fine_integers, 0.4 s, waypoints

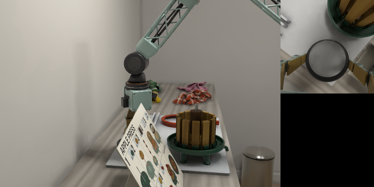R 852 -46 50, 0 0 -100, -49 87 0, 166. Base. Camera 638 1205 558, 15 -96 -22, -99 -16 -1
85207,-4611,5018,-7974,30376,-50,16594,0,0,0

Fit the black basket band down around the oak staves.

81691,-6589,18826,-7983,30405,-30,15956,5,13,-1
